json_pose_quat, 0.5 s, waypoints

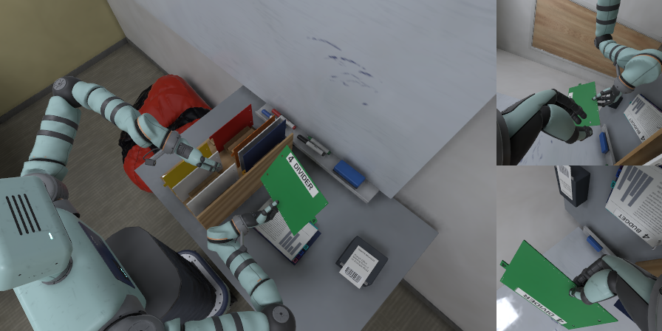R 527 -181 1036, 71 -14 69, 66 -19 -73, 0, tips 12 34 104, 18 42 105, 2 44 105. L 454 11 1116, 44 -29 -85, -12 92 -38, 15, tips 12 -26 105, 18 -53 105, 3 -53 106. Base. Camera 308 -381 1872, 26 37 -89, 73 -68 -8
{"right": {"position": [0.527, -0.181, 1.036], "rotation": [0.562, -0.261, 0.297, -0.727], "gripper": 0.000, "thumb": [0.012, 0.034, 0.104], "index": [0.018, 0.042, 0.105], "middle": [0.002, 0.044, 0.105]}, "left": {"position": [0.454, 0.011, 1.116], "rotation": [0.213, -0.104, 0.955, -0.178], "gripper": 0.015, "thumb": [0.012, -0.026, 0.105], "index": [0.018, -0.053, 0.105], "middle": [0.003, -0.053, 0.106]}, "base": [0.000, 0.000, 0.000]}

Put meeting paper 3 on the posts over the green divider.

{"right": {"position": [0.496, -0.188, 0.930], "rotation": [0.533, -0.441, 0.446, -0.568], "thumb": [0.018, 0.063, 0.088], "index": [0.015, 0.020, 0.094], "middle": [0.004, 0.035, 0.100]}, "left": {"position": [0.436, 0.041, 1.025], "rotation": [0.201, -0.034, 0.964, -0.171], "index": [0.017, -0.052, 0.105]}}
